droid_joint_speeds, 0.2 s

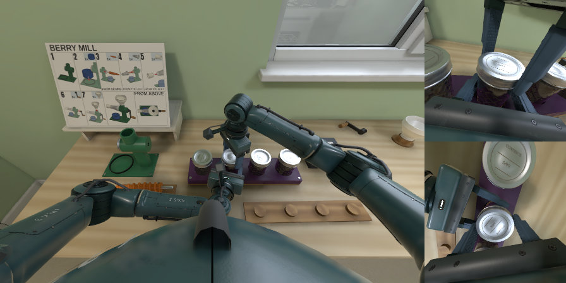R joints 56 20 -62 92 58 -104 126, 462 -70 105, 0 0 -100, 91 42 0, 71. L joints 45 13 -98 96 -32 -73 -84, 463 -69 61, 92 -26 -29, -27 -96 1, 64. Torso joints 396. Base. Head 0 47. Camera 109 0 563, 68 0 -73, 0 -100 0

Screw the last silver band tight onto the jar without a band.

[0.00, 0.01, 0.01, 0.00, 0.01, 0.01, -0.01, 0.44, 0.00, 0.00, 0.00, 0.00, 0.00, 0.00, 0.00, 0.51, 0.000, 0.000, 0.000, 0.00, 0.00, 0.00]
